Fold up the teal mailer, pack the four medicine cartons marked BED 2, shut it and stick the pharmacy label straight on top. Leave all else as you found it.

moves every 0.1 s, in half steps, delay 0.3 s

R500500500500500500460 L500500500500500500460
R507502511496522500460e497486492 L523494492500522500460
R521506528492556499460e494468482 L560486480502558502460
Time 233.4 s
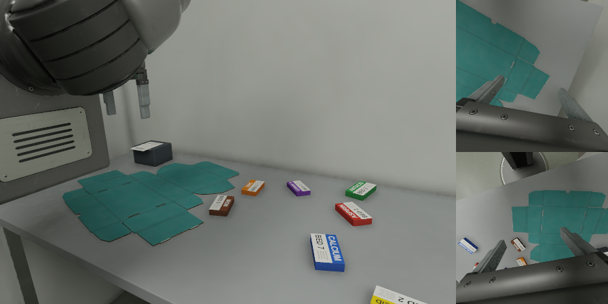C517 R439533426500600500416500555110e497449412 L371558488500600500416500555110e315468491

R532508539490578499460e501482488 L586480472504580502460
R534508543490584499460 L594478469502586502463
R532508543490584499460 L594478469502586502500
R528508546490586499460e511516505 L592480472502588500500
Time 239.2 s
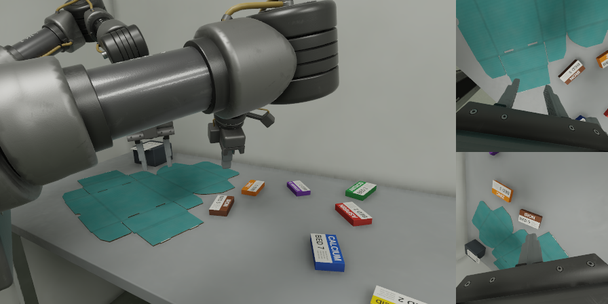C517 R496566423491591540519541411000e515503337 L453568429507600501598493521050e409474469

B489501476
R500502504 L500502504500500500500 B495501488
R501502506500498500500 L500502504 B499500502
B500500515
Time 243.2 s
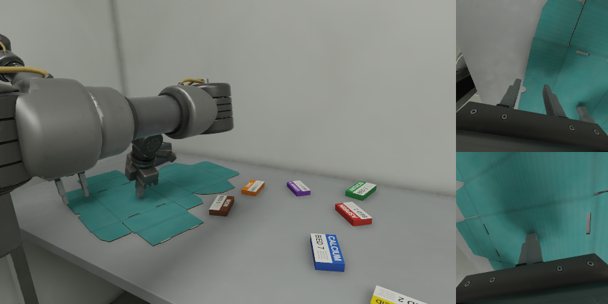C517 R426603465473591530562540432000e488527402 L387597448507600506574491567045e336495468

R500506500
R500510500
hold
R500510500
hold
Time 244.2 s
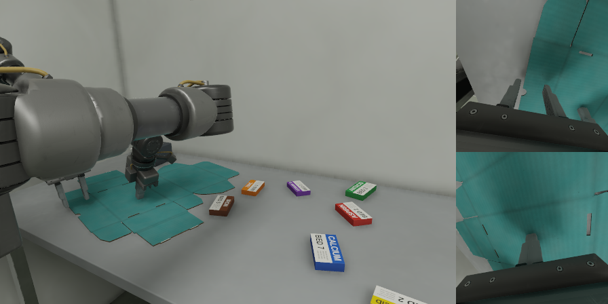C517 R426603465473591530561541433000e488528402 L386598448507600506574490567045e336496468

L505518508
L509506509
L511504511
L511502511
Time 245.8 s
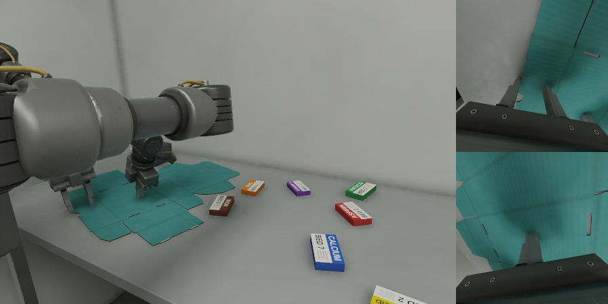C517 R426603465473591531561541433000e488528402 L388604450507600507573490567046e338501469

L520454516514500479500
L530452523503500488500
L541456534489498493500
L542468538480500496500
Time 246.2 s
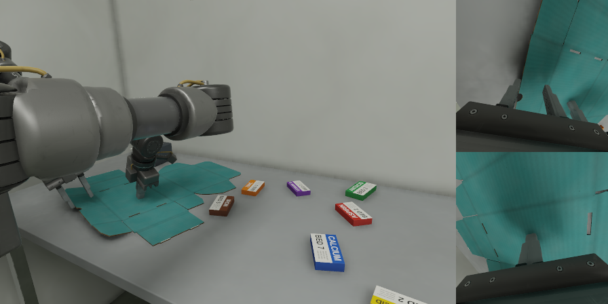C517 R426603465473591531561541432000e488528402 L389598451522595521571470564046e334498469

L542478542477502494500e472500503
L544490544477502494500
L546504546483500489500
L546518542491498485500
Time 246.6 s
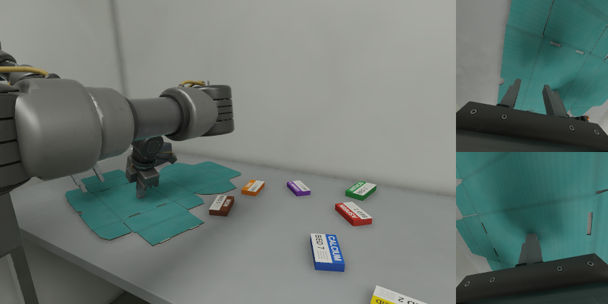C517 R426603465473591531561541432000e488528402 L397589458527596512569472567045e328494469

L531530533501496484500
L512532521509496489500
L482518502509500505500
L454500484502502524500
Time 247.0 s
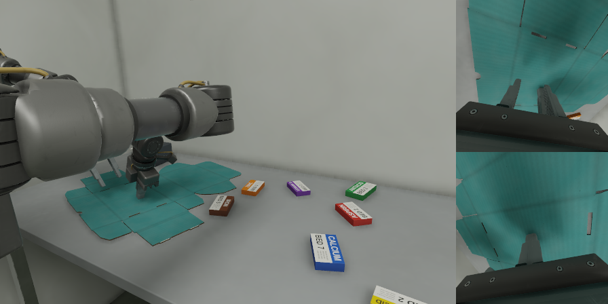C517 R426603465473591531561541432000e488528402 L407591467535594502567474570045e326499470

L444490483497504534500
L445494489493504537500e539456484
L448500501491502539500e543468486
L455504510493502537500e547482488
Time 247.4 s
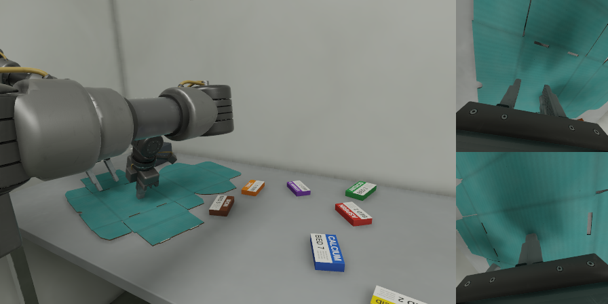C517 R426603465473591531561541432000e488528402 L401593466527596505569477569045e327501470

L473504509496502522500
L492502503499500508500
L498502502
hold
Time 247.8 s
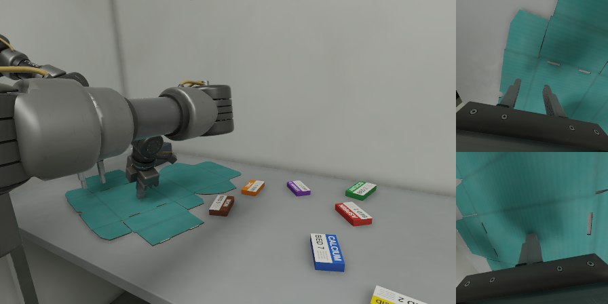C517 R426603465473591531561541432000e488528402 L391593466502600500574499568045e335494468

hold
hold
L500502502
L500504504
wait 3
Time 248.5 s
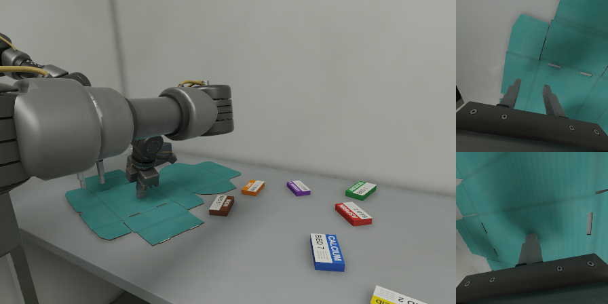C517 R426603465473591531561541433000e488528402 L391593467500600500574500568045e337494467

L497474490
L494456474502502498500
L490490457506502495500
L489538443505502493500
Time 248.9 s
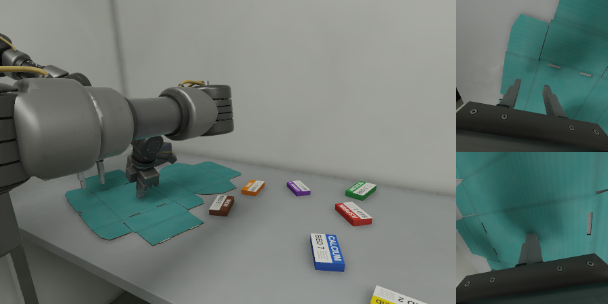C517 R426603465473591531561541433000e488528402 L391593466500600500573500568045e337494467

L489560443505502491500
L489562449505502493500e511540509
L493556468504502496500e516536505
L501546488
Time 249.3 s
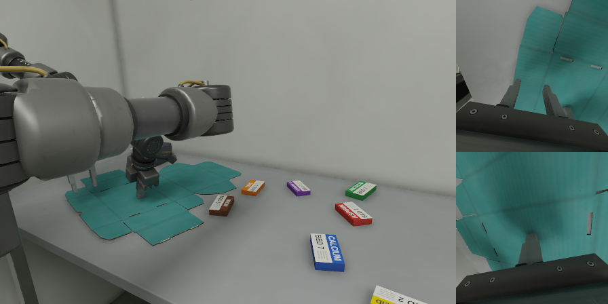C517 R426603465473591531561541433000e488528402 L389594456504600504574495567045e335493467

L506526503
L509510509
L511506513
L515504515
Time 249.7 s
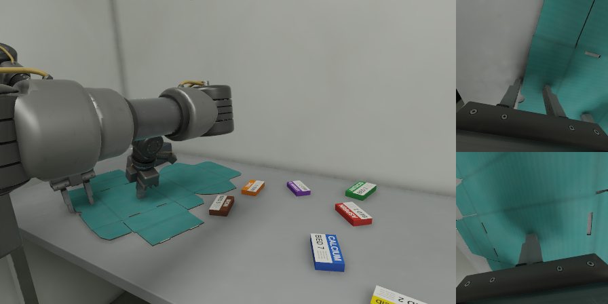C517 R426603465473591531561541433000e488528402 L388604450506600506575491566045e337501469

L511498511
L509490511
L502488502
L493494495
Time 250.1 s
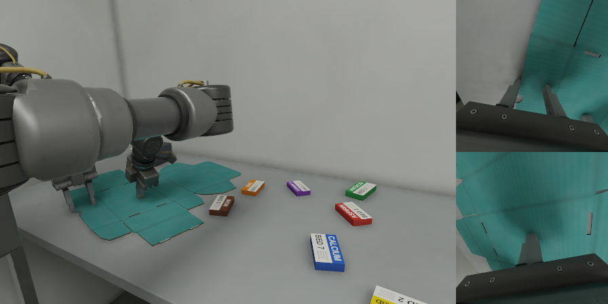C517 R426603465473591531561541433000e488528402 L389604451505600505575493566046e338501469

L493506495
L498516500
L509514509
L516504517502500498500
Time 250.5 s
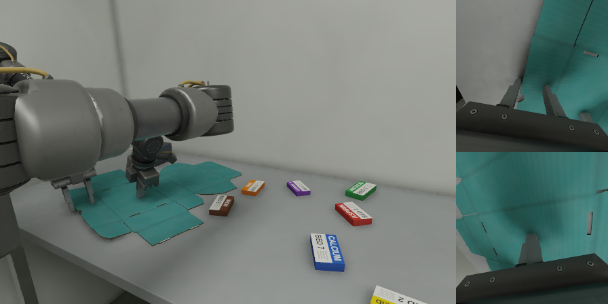C517 R426603465473591531561541432000e488528402 L388603450506600506575491566045e337500469

L516496517509500489500
L511486513518500480500
L511472511524498472500
L515460511522498472500e474476500
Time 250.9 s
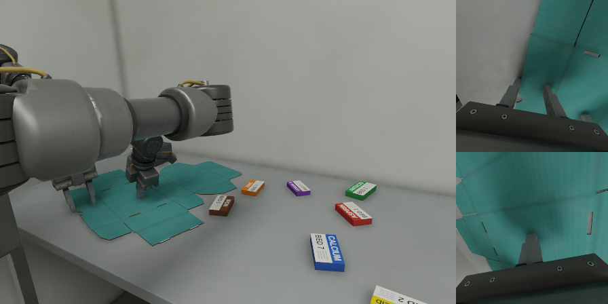C517 R426603465473591531561541433000e488528402 L389604451507600506575491565047e338502469

L522454516512500479500e478468496
L530452523503500488500e478468496
L541456534489500493500
L550464542479500494500
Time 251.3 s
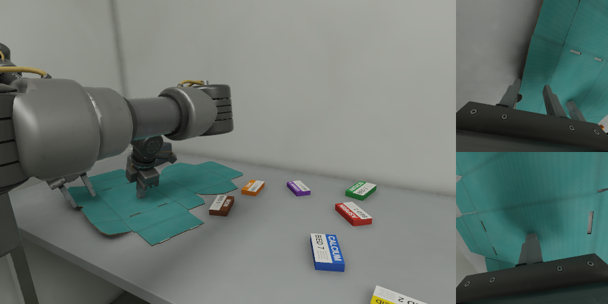C517 R427603465474591531561541433000e488528402 L390598453523595520572470563046e333499469

L553478547477500494500
L553490549479500492500
L551504550485500487500
L548518546491498485500
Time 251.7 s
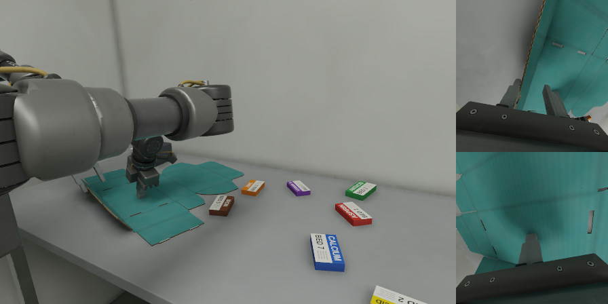C517 R427603465473591531561541433000e488528402 L398589459527596510571473565046e327495469

L535530537501496484500e497536508
L516534525511496489500e498524504
L482520506511498505500
L455506488502502524500
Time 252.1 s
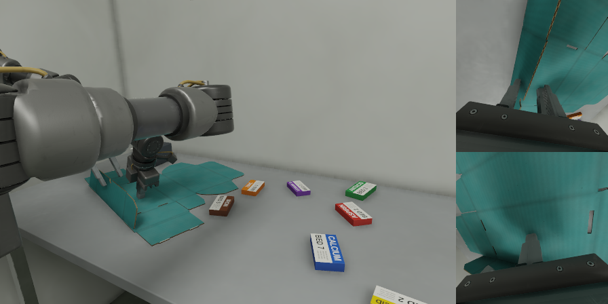C517 R427603465473591531561541432000e488528402 L408591468534594501568474568045e327500470

L445496487497504532500
L445494493495504537500
L448498503495504539500
L455504510493502537500
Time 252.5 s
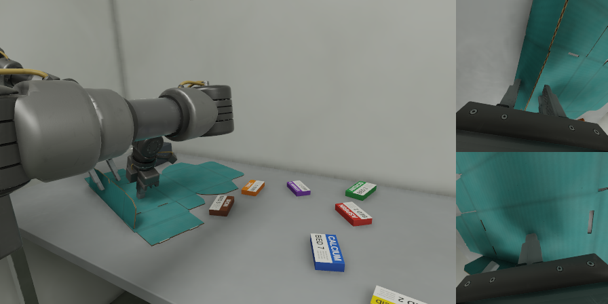C517 R427603465473591531561541432000e488528402 L402593468527596504571477567045e328501470

L473504511496500522500
L490500505499500508500
hold
hold
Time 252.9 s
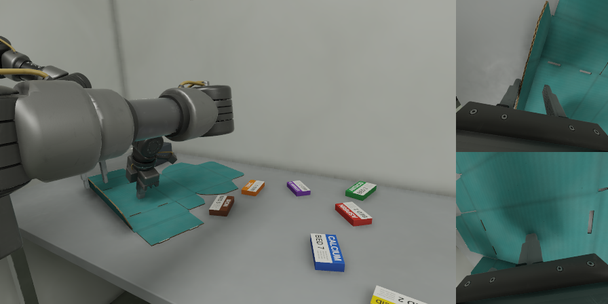C517 R427603465473591531561541432000e488528402 L392593468502600500575499566045e336495468

L500502502500500500460
L500502502500500500460
L500502502500500500460
L500502502500500500463
hold
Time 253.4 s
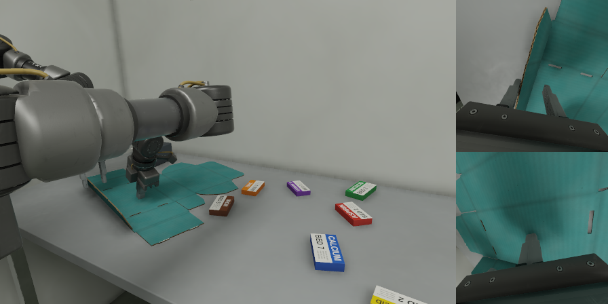C517 R427603465473591531561541432000e488528402 L392593468500600500575500566045e337495467

hold
hold
hold
R502508498e500496500
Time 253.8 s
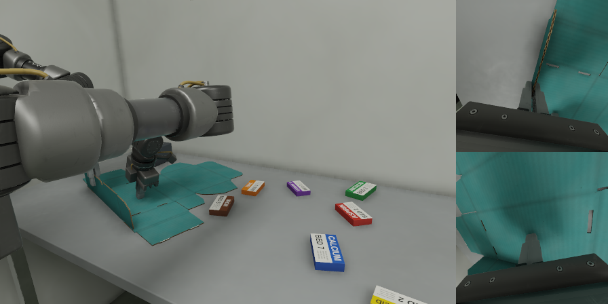C517 R426603465473591531561541433000e488528402 L392593468501600501575499566003e337495467

R507474489e508474497
R516436476498500498500e521450490
R518414460496502496500
R517420440489502491500
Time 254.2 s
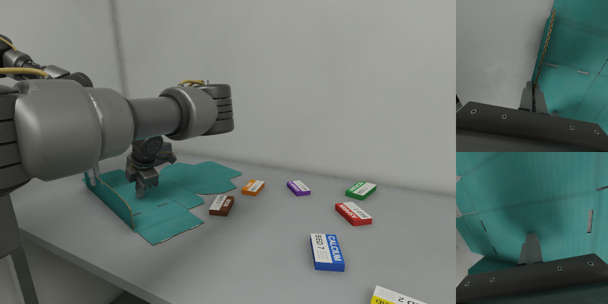C517 R426603465472591530561541433000e488527402 L392593468501600501575499566003e337495467

R511438421483502486500
R510454407480504484500e495414492
R507464399478504482500e483398493
R505468397476504482500e473402494
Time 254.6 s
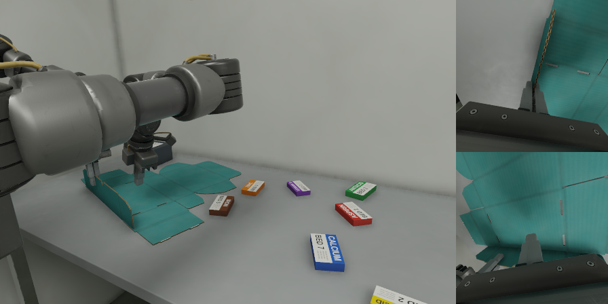C517 R429588457476593528562537431000e492516399 L392593468500600500575499566002e337495467

R489482397478504484500e468422499
R475496404483502488500e463456509
R471522426489500491500e470492519
R475544450493500495500e476522524
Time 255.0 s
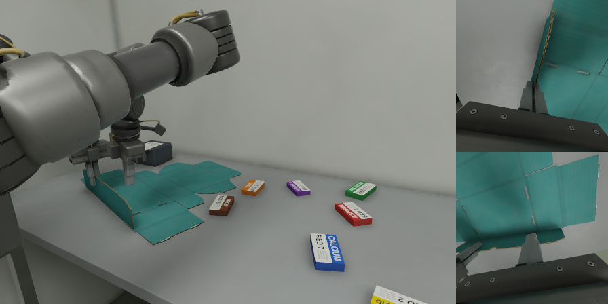C517 R431579436489598514563518425000e490497398 L392593468500600500575499566002e337495467

R488558477
R508558501
R528538524
R544514538
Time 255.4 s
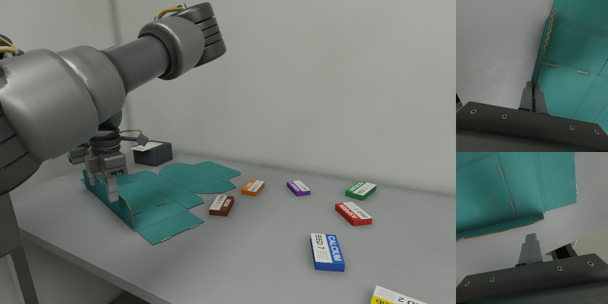C517 R425585419496600506564507423000e484493401 L392593468500600500575499566002e337495467

R543502550
R533500557
R512500563
R494500567
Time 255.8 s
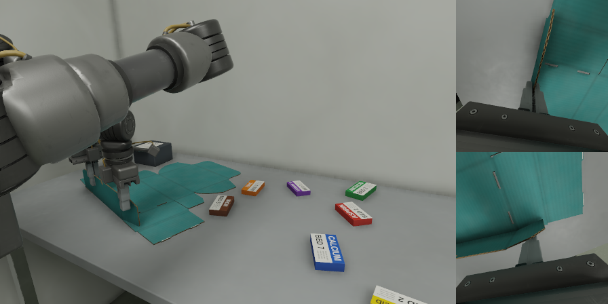C517 R430591423496600505564507423000e486500401 L392593468500600500575500566002e337495467

R471500559
R456500548e446496529
R449500531
R447500517
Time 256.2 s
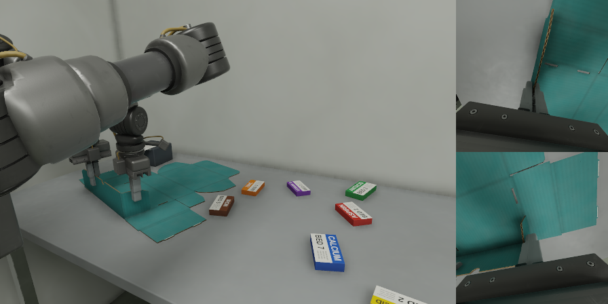C517 R433592438496600505564506423000e485501402 L392593469500600501574499567002e337495467

R456500504
R472496497
R488476497
R502456502
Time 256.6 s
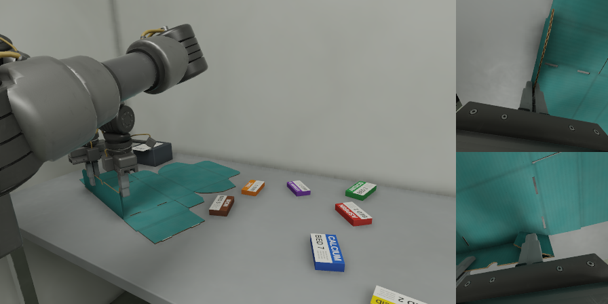C517 R422592444496600505564506423000e474501408 L392593469500600501575499567002e337495467

R508446503
R508448501e503452486
R506468499e499464490
Re500486496
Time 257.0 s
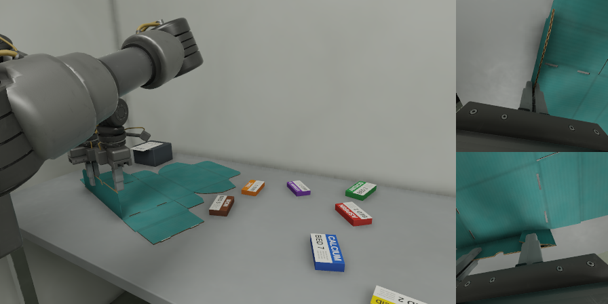C517 R421585444496600506564507423000e471498408 L392593469500600500575500566002e337495467

hold
hold
hold
hold
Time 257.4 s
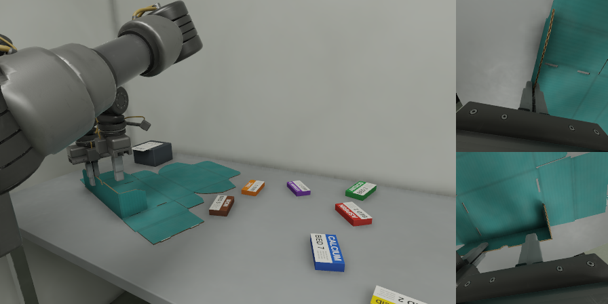C517 R421579443496600506564507423000e472492406 L392593469500600501575499566002e337495467

hold
hold
R509498511504500502540 L502502498498500500540
R520498520506500503540 L498502496498500500540
R524498522508500503540 L485492485498500500540
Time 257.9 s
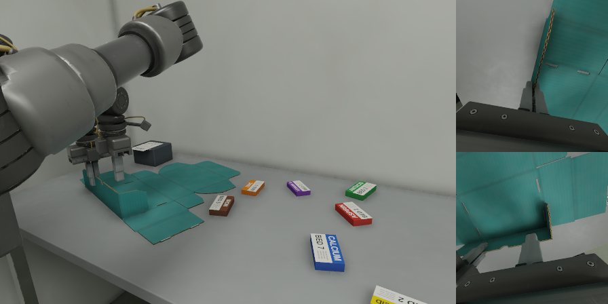C517 R421580444496600506564507423000e472492406 L392593469500600500575500566002e337494467

R522498522508500503540 L474472476500500500540
R520498522508502503538 L476440482500502500500e471452491
R520498522510502501500 L488420495502508500500e478438482
R522500522510500501500 L506436526504526500500
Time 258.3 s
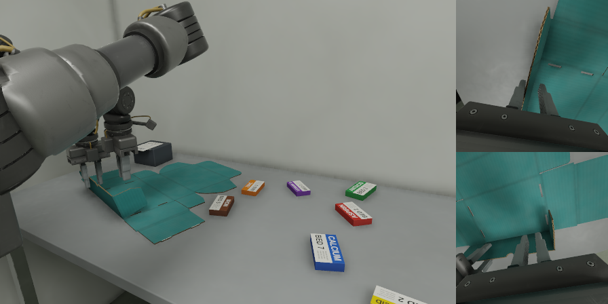C517 R425579447494599509563511423022e475492405 L390593467500600500575501566034e336494467

R524502524508500503500 L525466554508546497500
R522506526509500505500 L535492571510556497500
R520508524508500503500 L537506575510560497500
R518510522508500503500 L539510577512562497500
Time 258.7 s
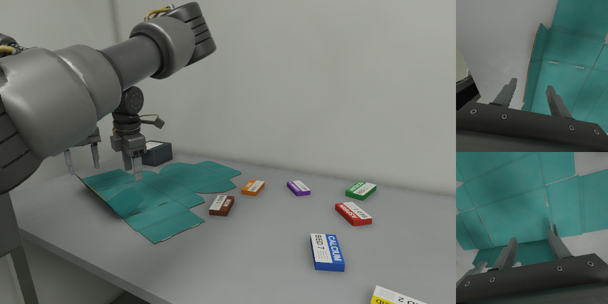C517 R429579452493598516563517424060e479493403 L388579467501600502581499559060e331484465

R516512521509502505500 L539510575512562495500e528504495
R514516521511502505500 L539510575512562495500e524516500
R514520521508500503500 L539508577514562495500e521528506
R512522519508500503500 L539510575514562495500e521536508
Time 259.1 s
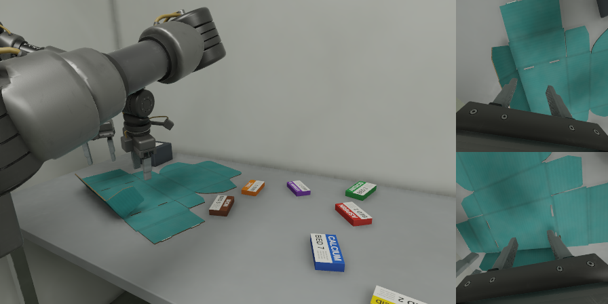C517 R434581457490597522562523425060e483496402 L396579483505600508598494519060e337485464

R510522517509500505500 L537512575512562495500e527538506
R507524515507500505500 L539512573512562495500e533546505
R507524515507500505500 L541512571512560495500e538552503
R508524517506500503500 L536528565512556495500e544558500
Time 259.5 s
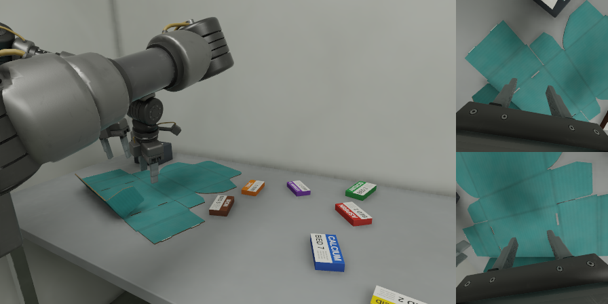C517 R437585462487595528561530427060e487500401 L404581499513598512596491472060e342489465

R507526515506500503500 L529546556510548497500e548566496
R507526515506500503500 L519568534506530497500e536574499
R507524513507500505500 L509582515504512498500e518572502
R503512510 L502558504
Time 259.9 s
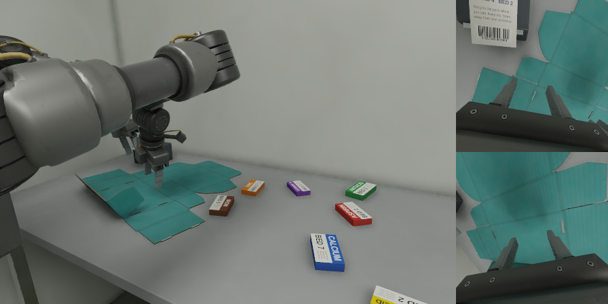C517 R438590465483593533560536428060e490506400 L412585514521597512574492433060e351500465

L500520500502500500500
hold
R500498498 L500498498
hold
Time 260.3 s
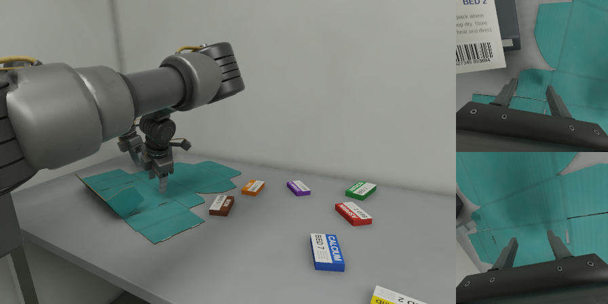C517 R440595468481591536559540430060e491510399 L414599519524596511564493423060e356514464

hold
hold
hold
hold
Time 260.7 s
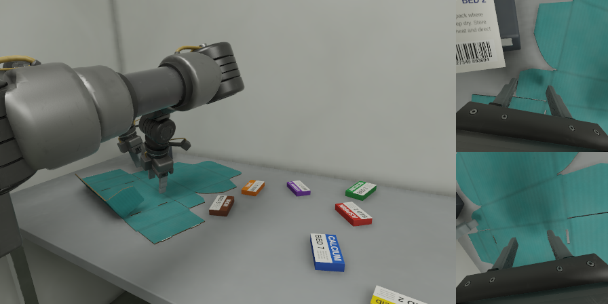C517 R440594468481591536559541430060e491510399 L414599519524596512564493423060e356514465

R500514500 L492518499500498500500
R500526500 L486534499498494500500
R500532500 L490528499
R500528500
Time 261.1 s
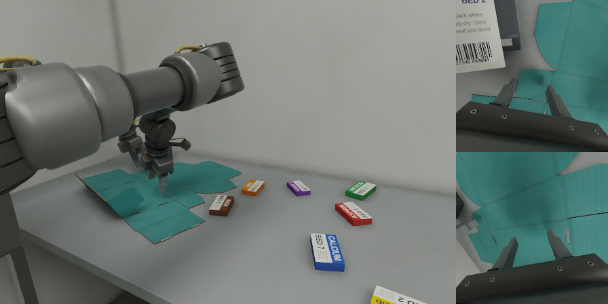C517 R440594468481591536559540430060e491510399 L414599519524596512564493423060e356514465

R500518498 L502502496
R500512500 L505502493
L507502493
L507500493
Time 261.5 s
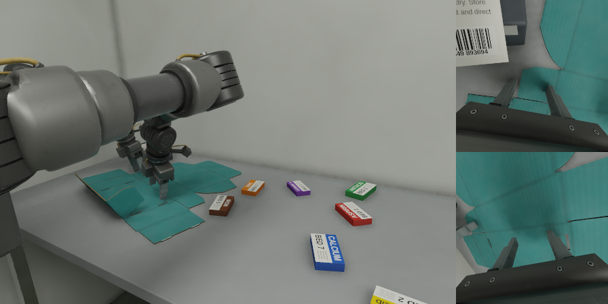C517 R440600468481591536558540430060e491514400 L412604519524596512566493425060e355516465

L506494495498500496500
L506484495493500493500
L508474495489500491500
L509470493489500491500
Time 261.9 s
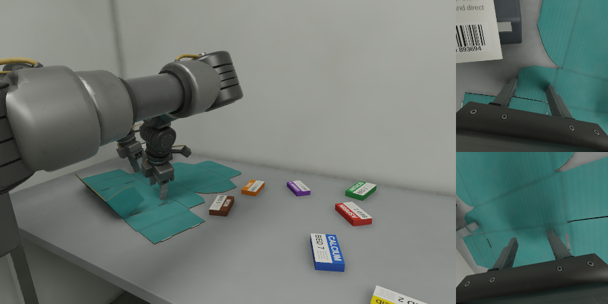C517 R440600468481591536559540430060e491514400 L413604517523596512566493425060e355516465

L515462487489500493500
R500510500502500502500 L515458485491502493500
L509462491493502495500
L498476504
